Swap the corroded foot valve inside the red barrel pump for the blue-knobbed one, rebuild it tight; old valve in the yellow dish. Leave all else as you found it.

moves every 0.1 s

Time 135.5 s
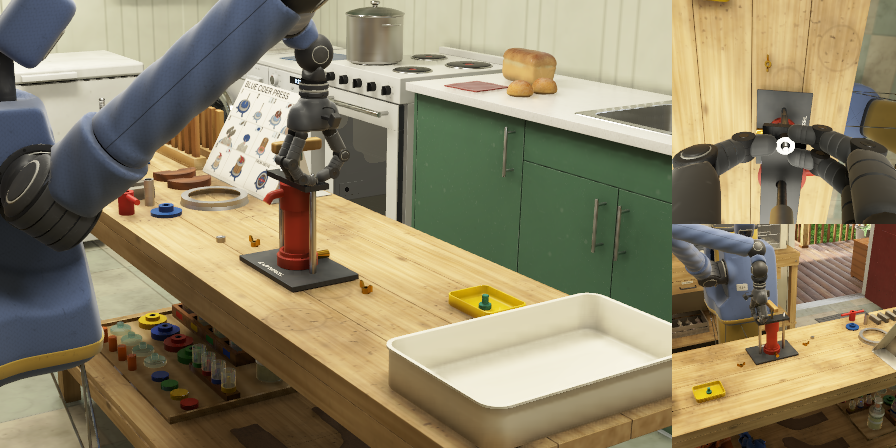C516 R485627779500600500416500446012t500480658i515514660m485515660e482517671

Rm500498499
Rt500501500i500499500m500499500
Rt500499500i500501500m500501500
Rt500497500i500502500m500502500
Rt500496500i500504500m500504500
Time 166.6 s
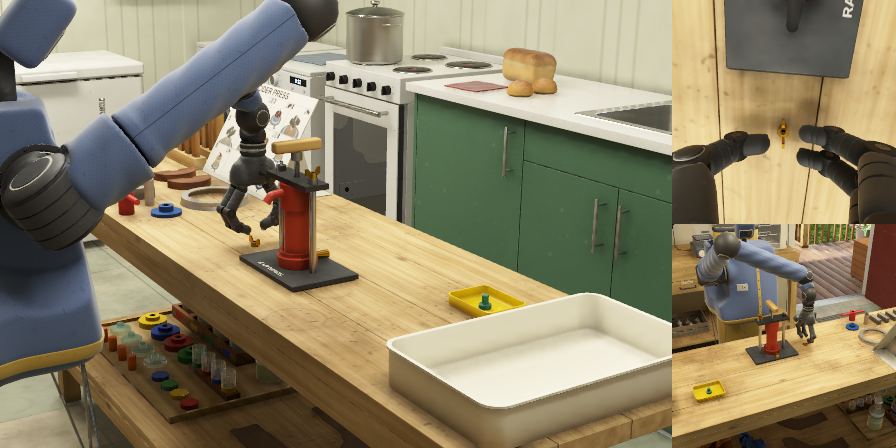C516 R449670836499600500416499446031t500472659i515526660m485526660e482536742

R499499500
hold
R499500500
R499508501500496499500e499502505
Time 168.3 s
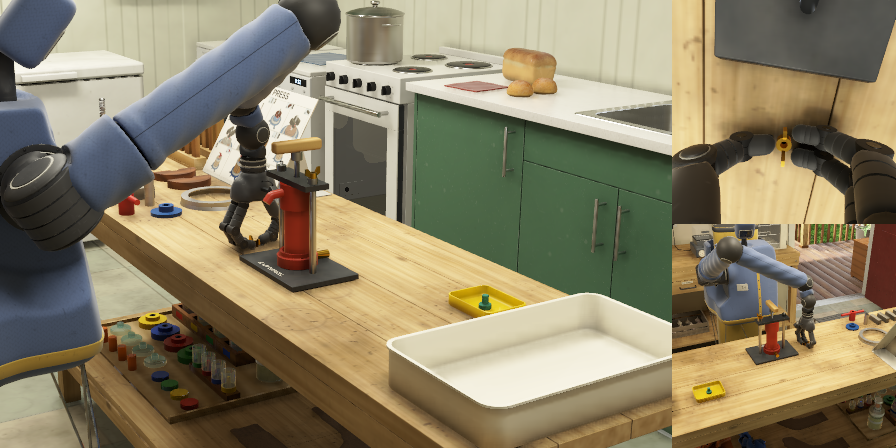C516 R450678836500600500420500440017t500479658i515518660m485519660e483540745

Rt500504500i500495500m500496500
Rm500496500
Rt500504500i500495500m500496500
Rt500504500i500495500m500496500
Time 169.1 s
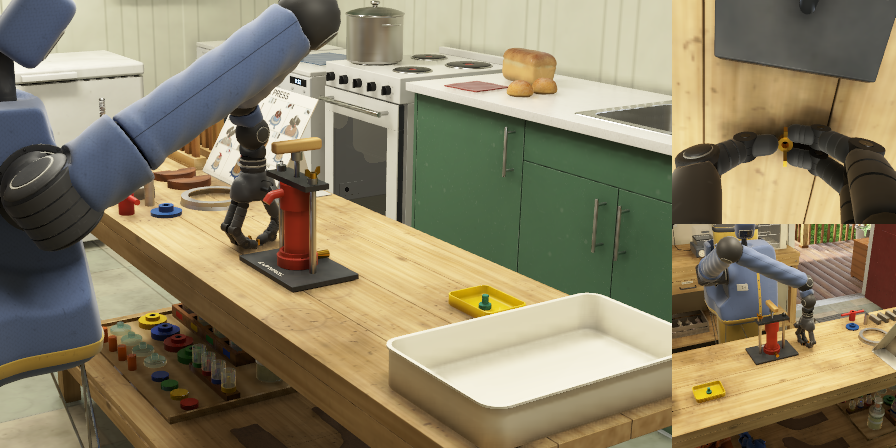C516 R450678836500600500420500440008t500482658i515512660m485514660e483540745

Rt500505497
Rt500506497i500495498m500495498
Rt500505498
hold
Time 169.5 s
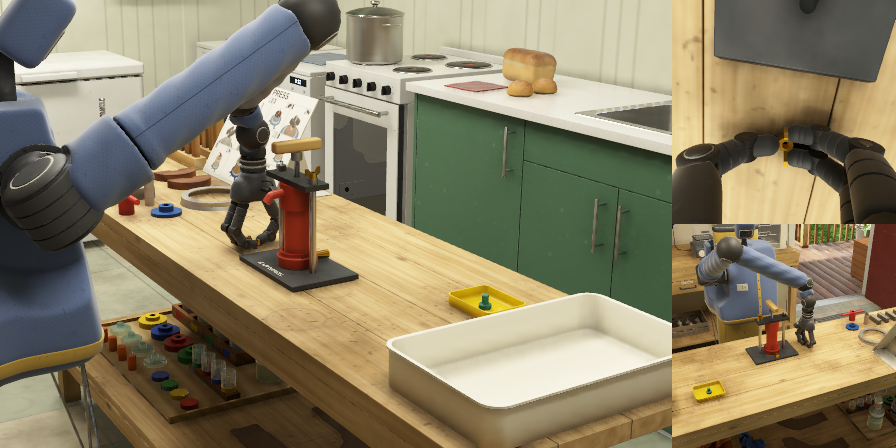C516 R450678836500600500420500440007t500483658i515512660m485513659e483540745

R499497501
R499489501
R499477500
R499463498
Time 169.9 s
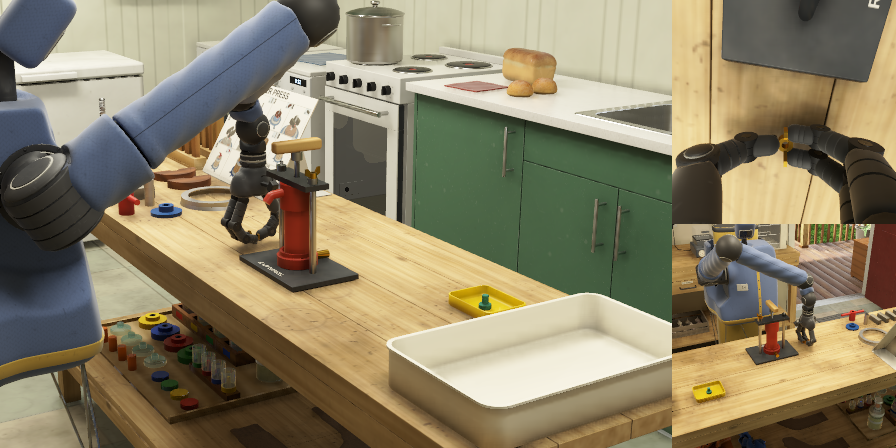C516 R450674836500600500420500440007t500483658i515511660m485513659e482538743

R500451497500501500500e489473483
R502444496500502500500e487469479
R504443493e488471477
R506444489499502500500e489473474
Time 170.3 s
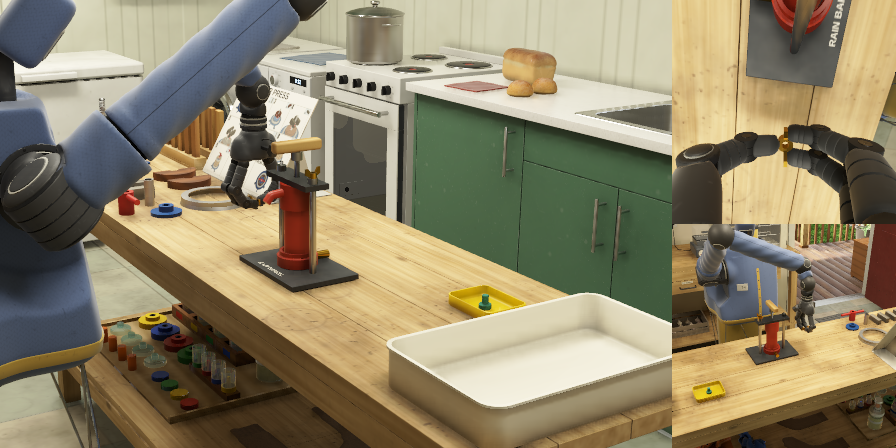C516 R451651833500600500419500441006t500483658i515511660m485513659e477525733

R508445485499502500500e489474471
R511447481500502500500e490475468
R514450477500502500500e492477465
R517455470499502500500e493480462
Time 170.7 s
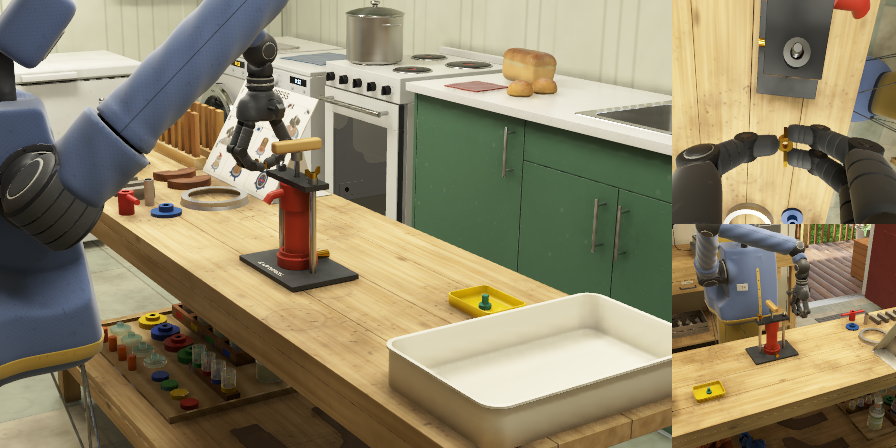C516 R456629825500600501417501444006t500483658i515511660m485513659e473513718

R519462466499502500500e495484460
R520473464e499490461
R519485466499501500500e503495466
R514499476e505501479
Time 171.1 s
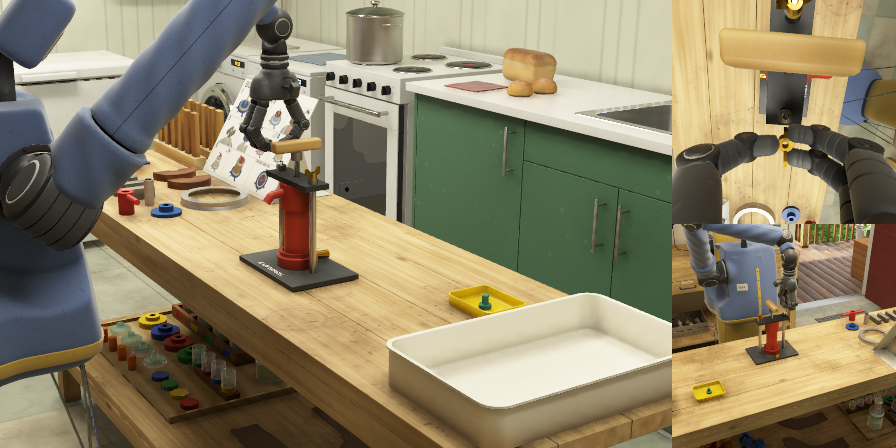C516 R465617810500600501416500446006t500483658i515511660m485513659e473508700

R507508488e506504491
R501508497
R499502500
hold
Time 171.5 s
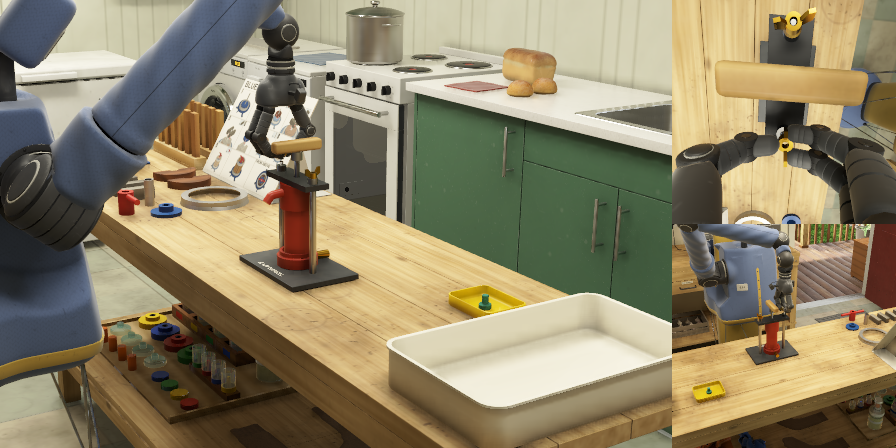C516 R467619807500600500416500446006t500483658i515511660m485513659e474509698

hold
hold
hold
R500502501
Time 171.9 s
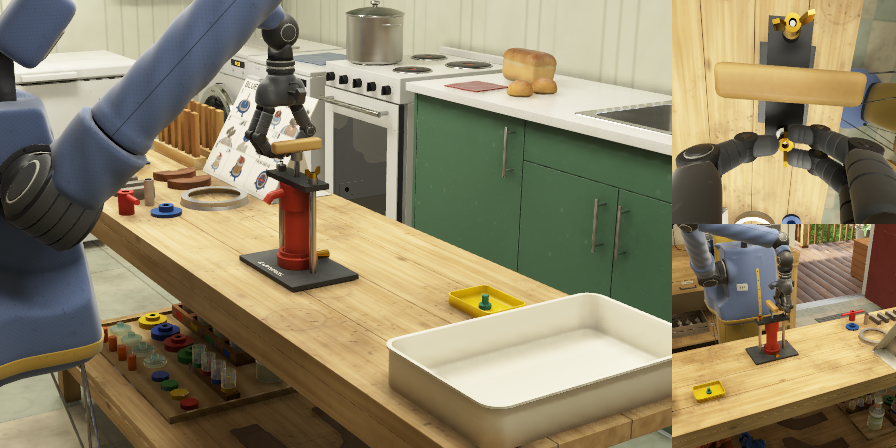C516 R467619807500600500416500446006t500483658i515511660m485513659e474509698

R500505502
R499507501
R499507500
hold
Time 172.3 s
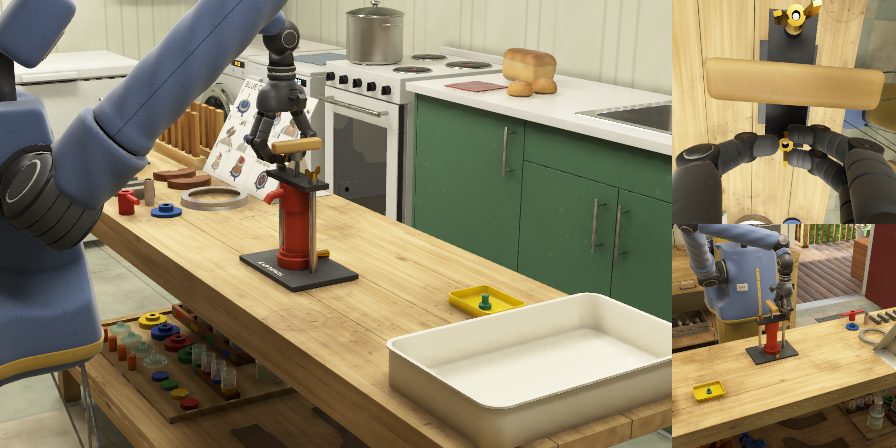C516 R468623807500600500416500446006t500483658i515511660m485513659e476510699

hold
R498500501
hold
Rt500504499i500497499m500497499
R498499501500501500500t500501500i500499500m500499500
Rt500499500i500501500m500501500
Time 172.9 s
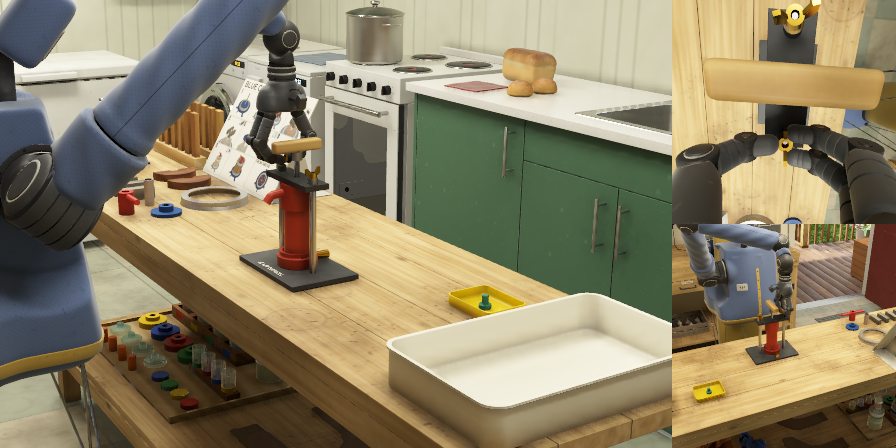C516 R468623807500600500415500447007t500483658i515512660m485513660e476511699

Rt500498500i500502500m500502500
Rt500497500i500504500m500503500
R498496501t500496500i500505500m500504500
R499491500t500488500i500516500m500513500
R499488500t500483502i500522502m500520502
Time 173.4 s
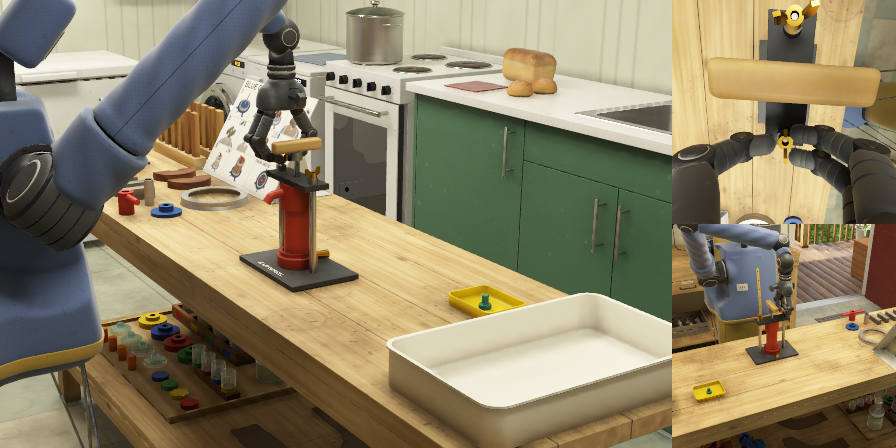C516 R468621807500600500415500447019t500477658i515518660m485519660e475510698

R498487500t500482510i500526515m500526515
R495488497t500480518i500520517m500521517
R491489493t500487515
R488493490i500505506m500505506
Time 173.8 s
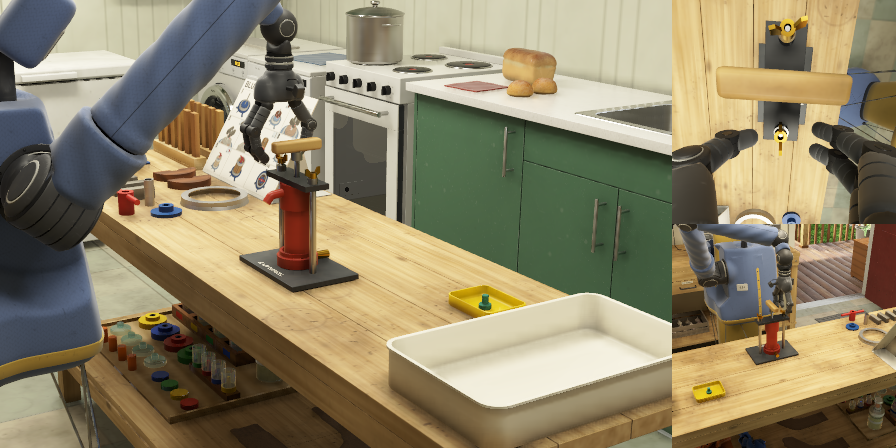C516 R466616805500600500415500447070t500453674i515546676m485546676e474508696

R487497487i500502502e498497489
R489500481m500501501
R491499477t500499499
R485499480
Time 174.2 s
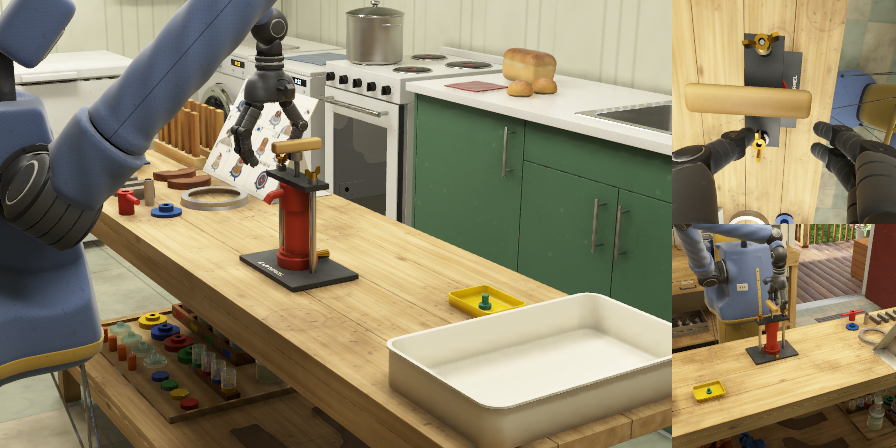C516 R462616797500600500415500447075t500450677i515548678m485547678e473507688

R477499488t500501500
R473499501
R475499513t500504500e496497516
R485500523e496498523
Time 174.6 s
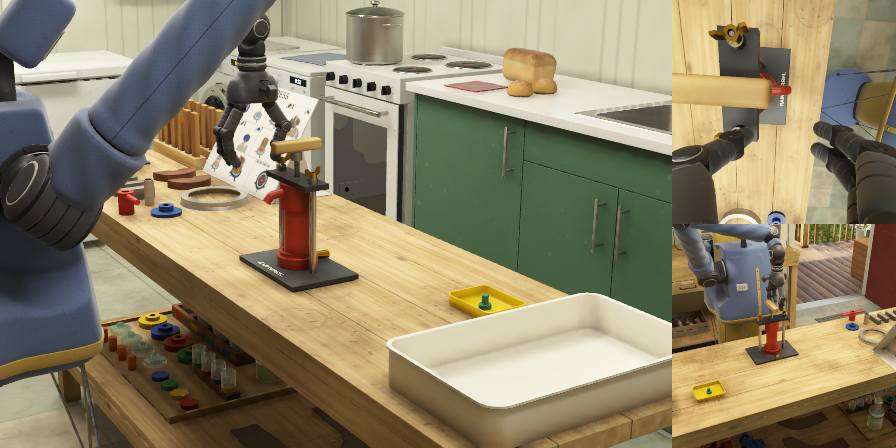C516 R453616796500600500415500447075t500450677i515548678m485547678e472506689

R497500527500499500500t500503500
R511500522
R521499514t500499500
R524499501t500497500
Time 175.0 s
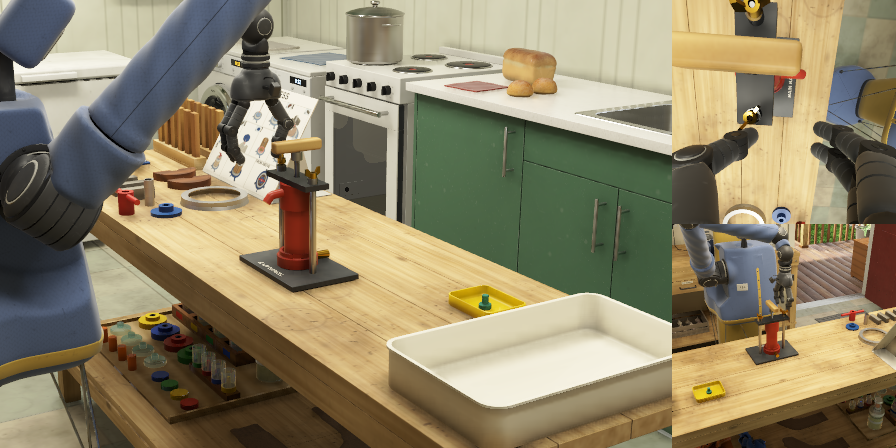C516 R456616805500600500416500446070t500455676i515548678m485547678e472507697

R522499490t500496500
R513499479t500495500e504501479
R502499474t500496500e502500475
R489499477e501500479
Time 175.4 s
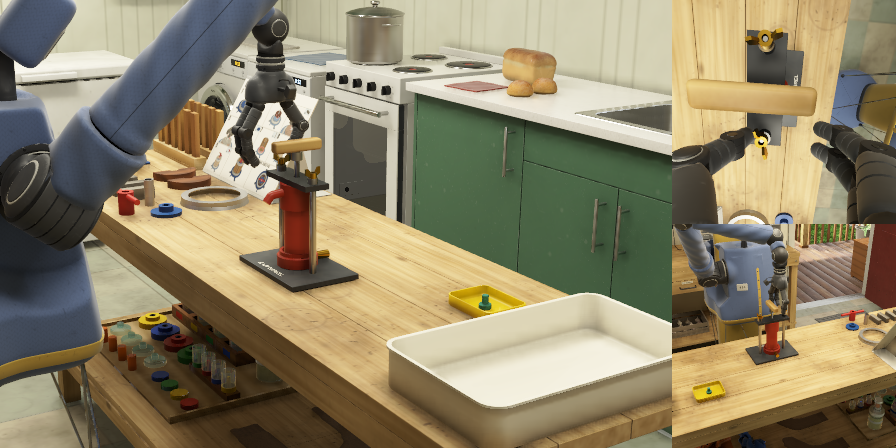C516 R463616798500600500416500446076t500449676i515548678m485547678e473507689

R479499484e499499488
R474499497
R474499510t500503500
R482500520t500504500
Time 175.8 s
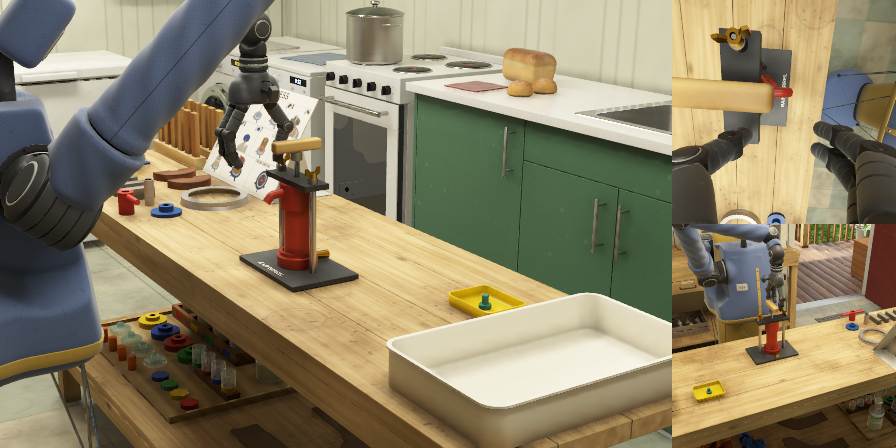C516 R453616796501600500416501446077t500448676i515548678m485547678e472506688

R492499526t500504500
R506500525t500502501
R517499519e500502513
R524499506e502502500
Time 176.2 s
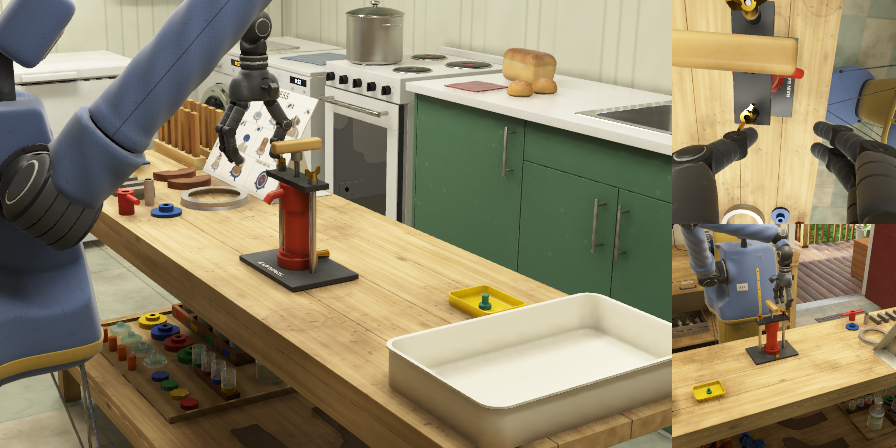C516 R455617805500600500416500446070t500455677i515548678m485547678e471506697

R524499493t500496500e505503490
R517499482e506503480
R506499475t500496500e505502476
R492499476t500497500e502501478
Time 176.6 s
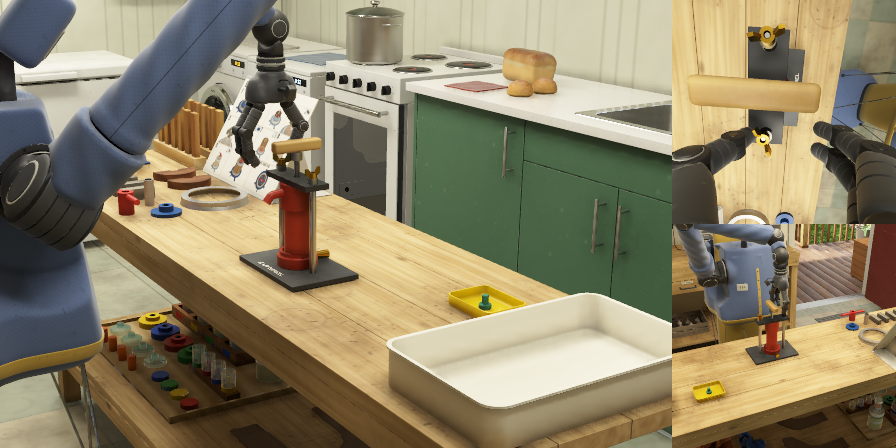C516 R463617799500600500416500446075t500450677i515548678m485547678e473507690

R482499481t500499500e500500484
R475499493t500501500e499499497
R473499505t500503500e498498509
R479500517t500504499e498499520
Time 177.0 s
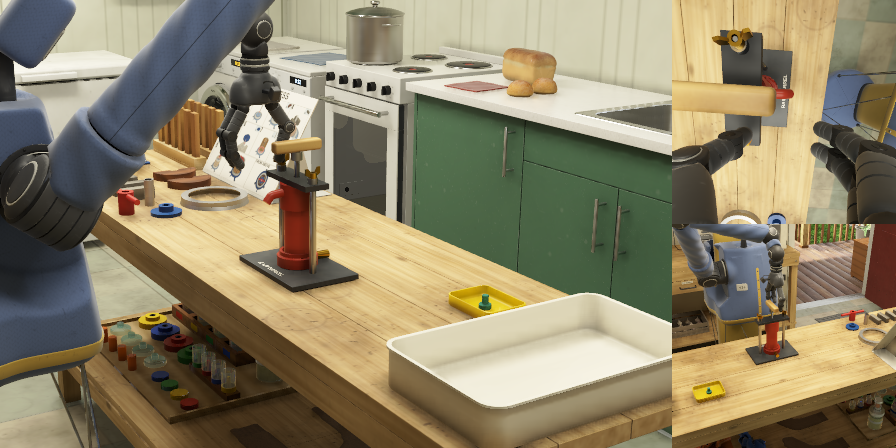C516 R454617795501600500416501446078t500447677i515548678m485547678e472506688

R488499525t500505499e498501524
R502499526e500502523
R514500522e502503516
R522500510
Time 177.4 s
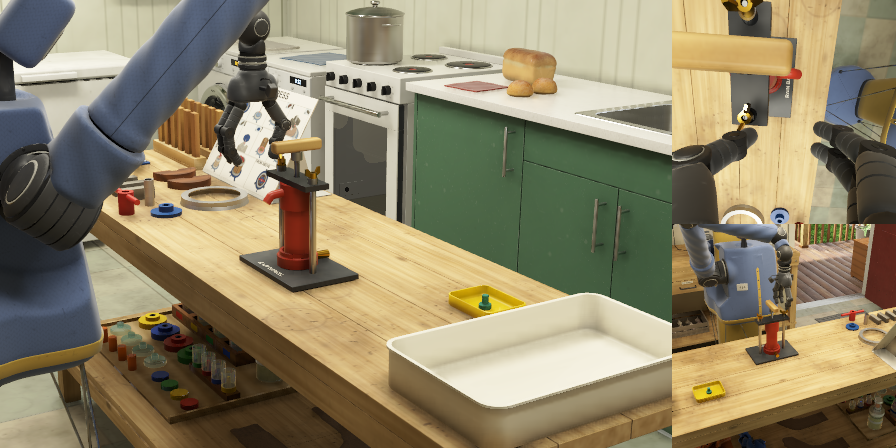C516 R454617805500600500416500446071t500454676i515548678m485547678e471506697

R524499498t500497501
R519499485
R510499477t500496501
R498499475
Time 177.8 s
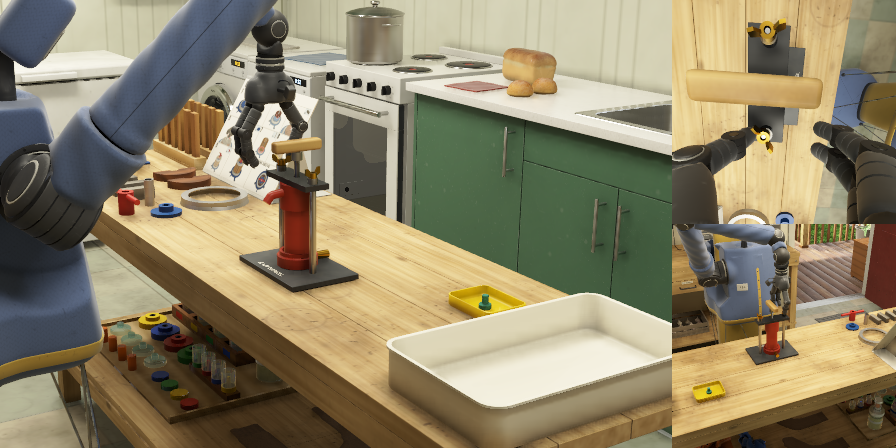C516 R463617800500600500416500446074t500451677i515548678m485547678e474508691

R486498478t500499500e499499481
R476499489e497497492
R472499501t500502500e497498505
R476500514t500504500e498499517
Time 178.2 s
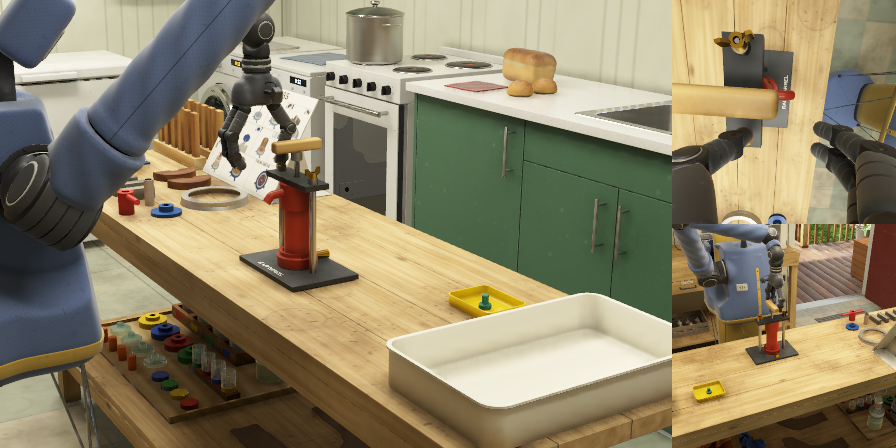C516 R455617795501600500416501446078t500447677i515548678m485547678e472506687

R485500523e498500523
R498499526t500503499e499501524
R510499523e501503519
R520499514e503504509
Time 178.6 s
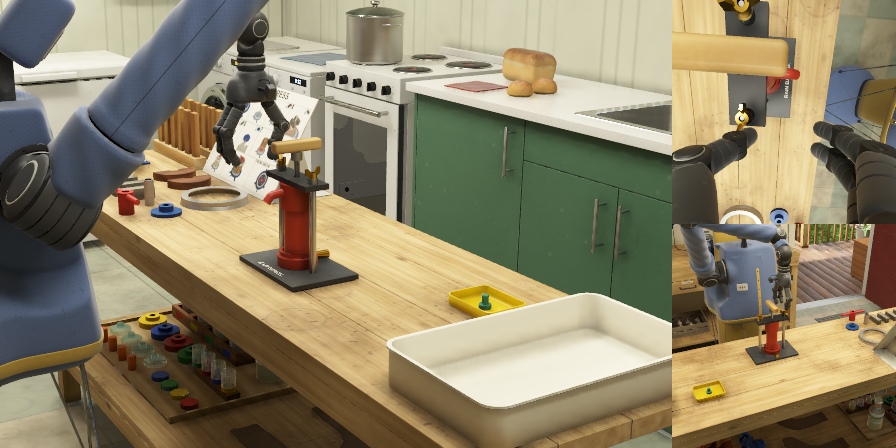C516 R453617804500600500416500446071t500454676i515548678m485547678e471506697

R525499502t500497500e505504498
R522499489t500496501e506504486
R514499479t500495501e506503478
R501499475e504501476
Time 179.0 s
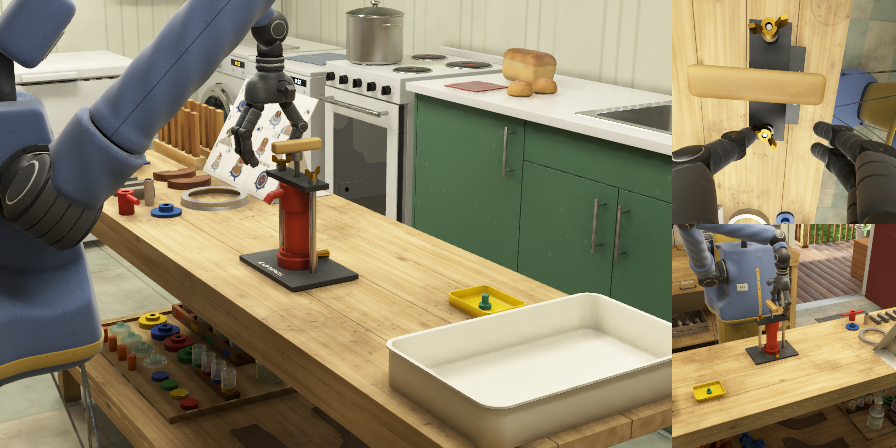C516 R463617801500600500416500446074t500451677i515548678m485547678e473507692

R491499477t500498500e502500479
R490499486
Rt500502500
Rt500503500
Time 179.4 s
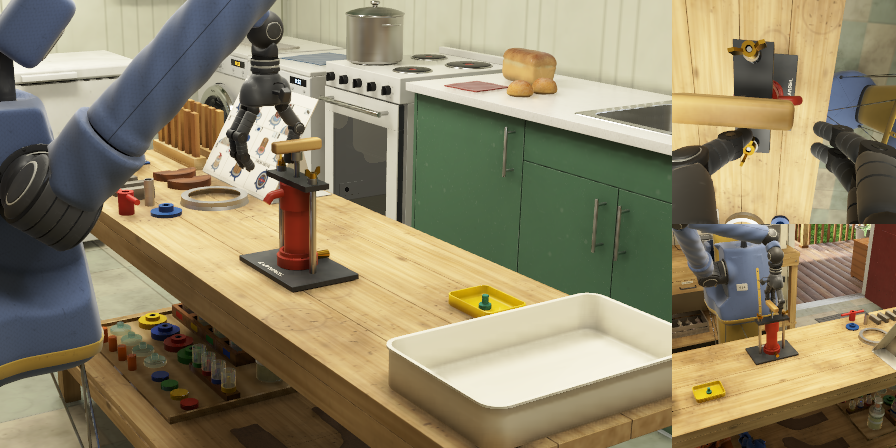C516 R461617795500600501416501446078t500447677i515548678m485547678e473507686

Rt500504500
R498499500t500504500
R496499499t500505500
R494499499
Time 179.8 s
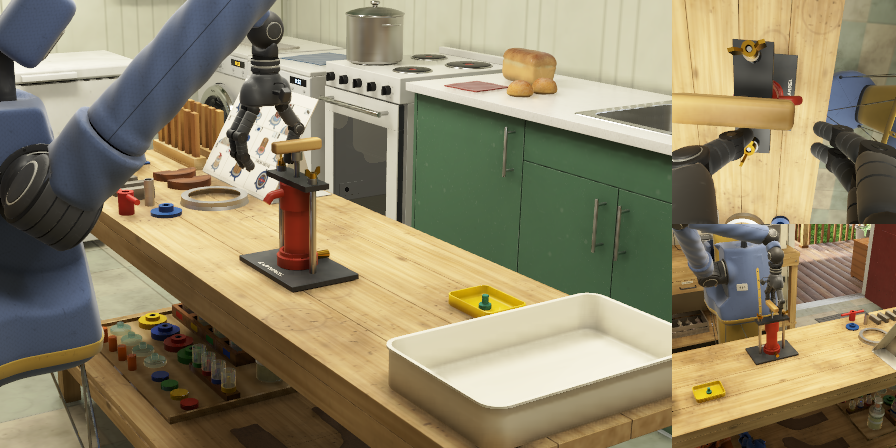C516 R460617795500600500416500446077t500448677i515548678m485547678e473507686

R493499499t500505500
R492499499t500505499
R492499499t500506499
R492499499
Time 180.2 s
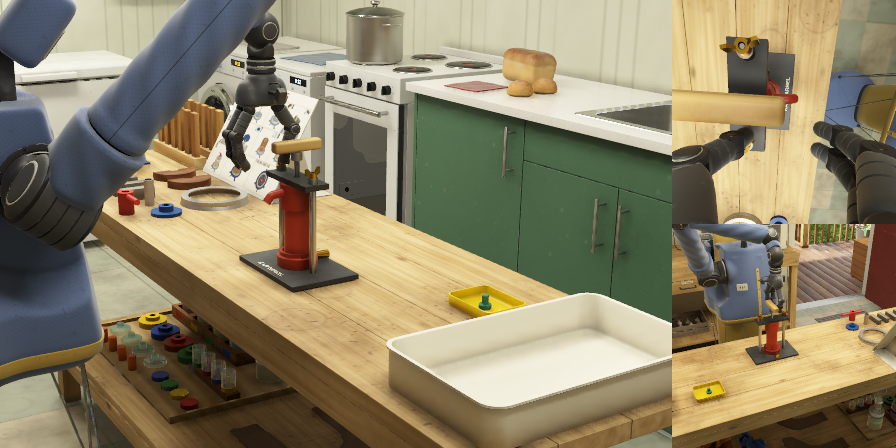C516 R458617794500600500416500446076t500449677i515548678m485547678e473507686

R492499500
R491499501t500506500
R491499502t500507500
R491499502
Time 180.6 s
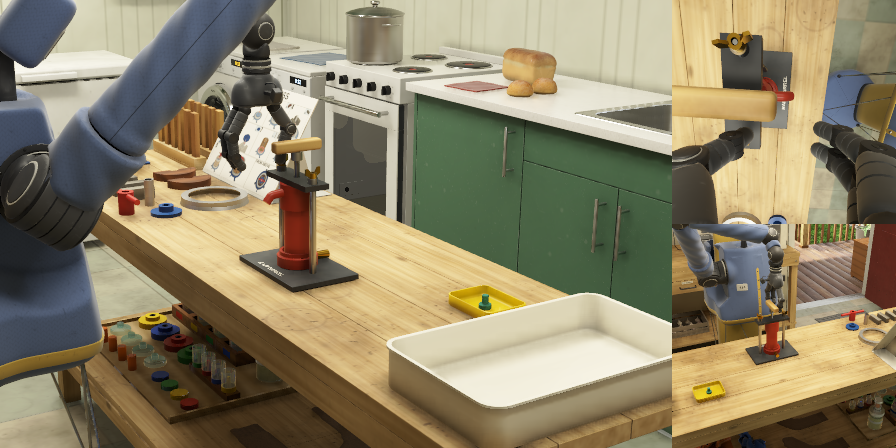C516 R456617794501600500415501447077t500448677i515548678m485547678e473506686

R491499503t500509499
R499499500500500500500t500510499
R501499499500499500500t500511499
hold
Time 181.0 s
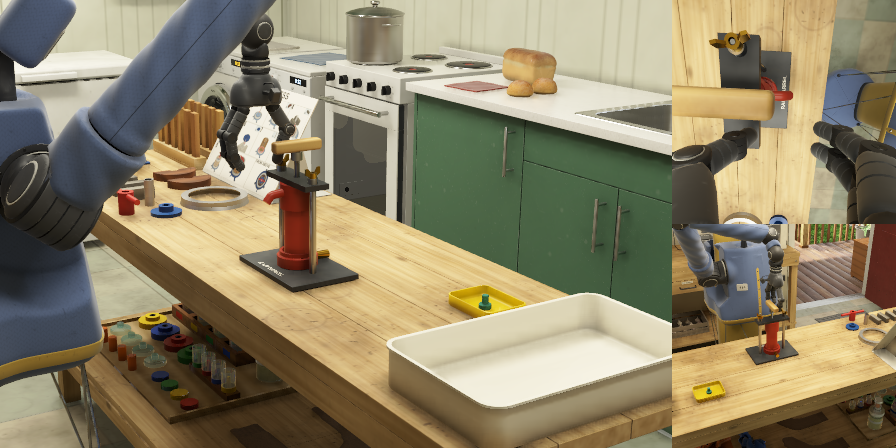C516 R456617794501600500415501447070t500455676i515548678m485547678e473507686

hold
Rt500500501
Rt500498500
R498498501t500493501i500504500m500504500
R498490500t500482500i500512500m500512500
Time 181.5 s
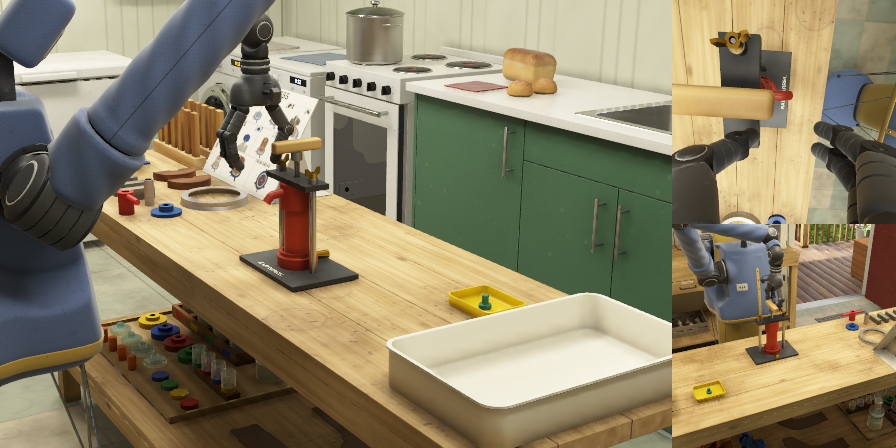C516 R455617794500600500415500447071t500456676i515549678m485549678e473507686

R499479501t500472500i500518500m500518500
R499467501t500473499
R498458499t500489500e481484491
R499454494t500499500e478482486
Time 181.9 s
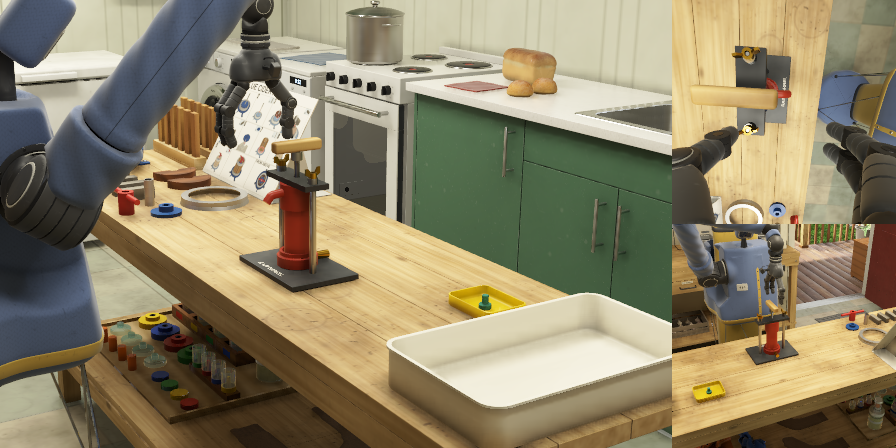C516 R456602793500600500416501447113t500429676i515565678m485565678e467502683

R501453489t500504500i500501500e477483483
R503455484e477485480
R504456481e477485479
R504459478499500500500e477486479
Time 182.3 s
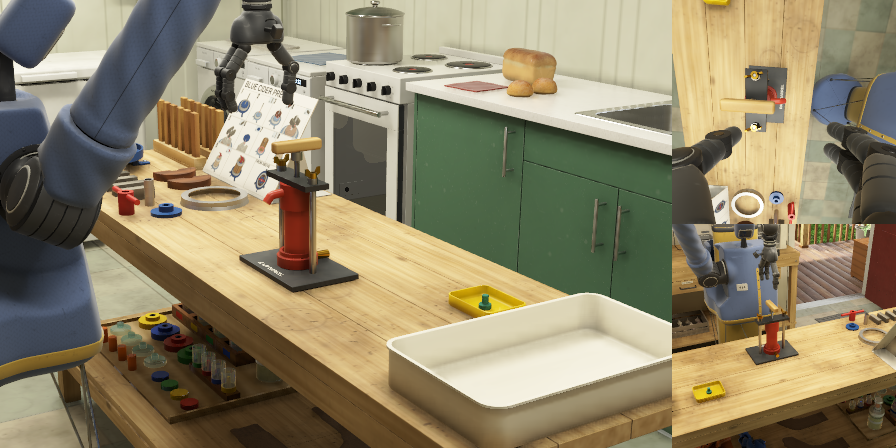C516 R458583786500600501416501446110t500433676i515566678m485566678e457495674

R504462479e476486481
R503471483e473486485
R502480488499500500500e472485489
R500490494e481490495
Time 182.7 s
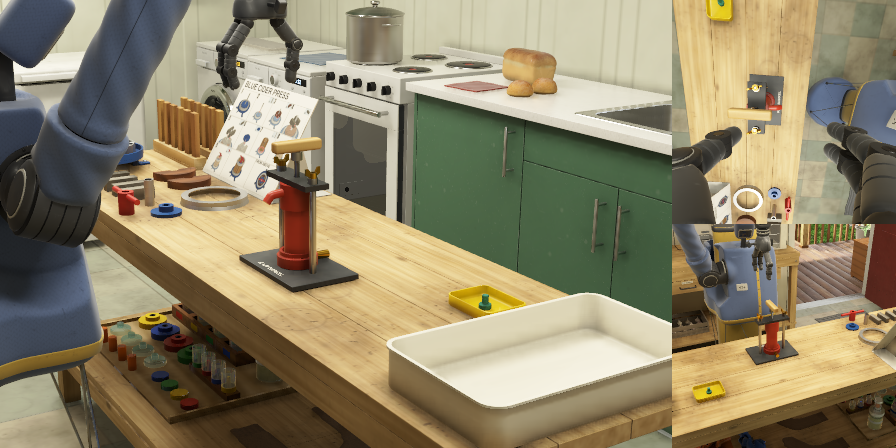C516 R460572779500600500416500446110t500433676i515566678m485566678e446489666

hold
hold
hold
hold
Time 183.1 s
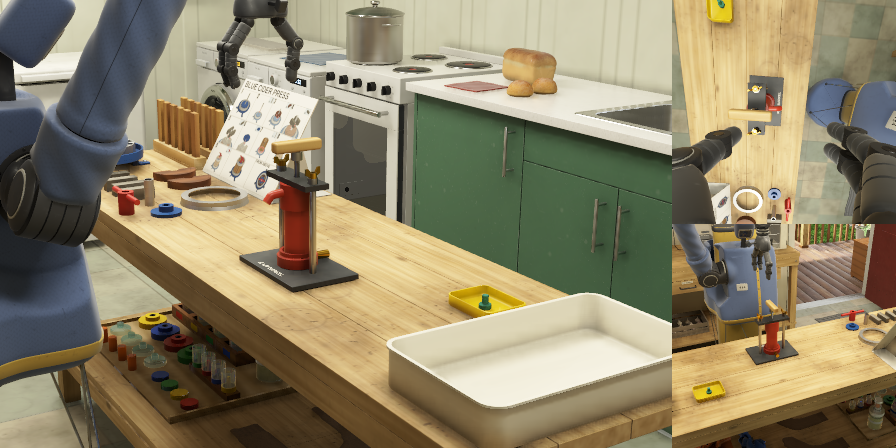C516 R460572779500600500416500446110t500433676i515566678m485566678e444488666

hold
R497499500
hold
hold
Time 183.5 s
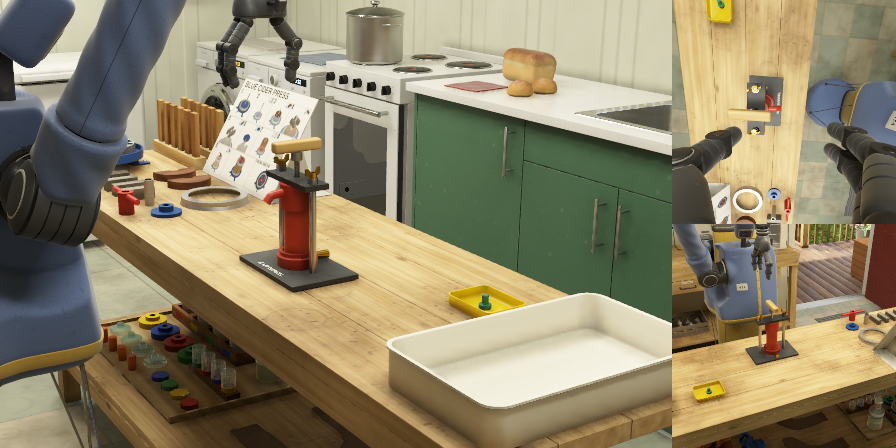C516 R459572779500600500416500446110t500433676i515566678m485566678e444487666

hold
hold
hold
hold
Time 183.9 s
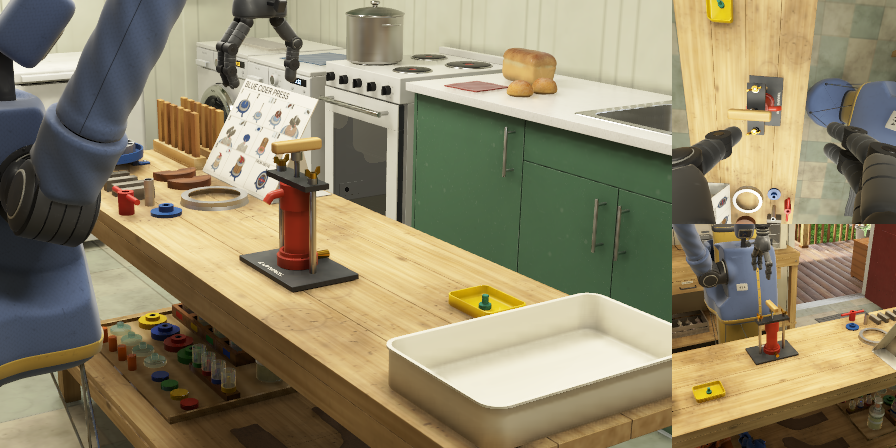C516 R459572779500600500416500446110t500433676i515566678m485566678e444487666

hold
hold
hold
hold
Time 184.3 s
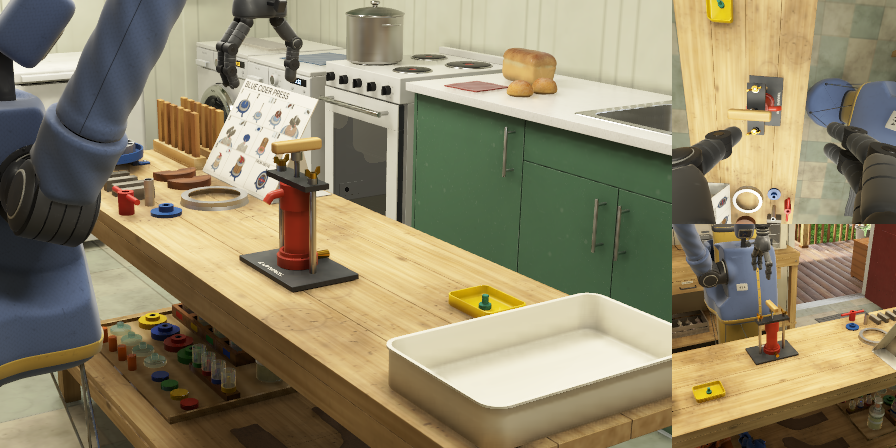C516 R459572779500600500416500446110t500433676i515566678m485566678e444487666

done
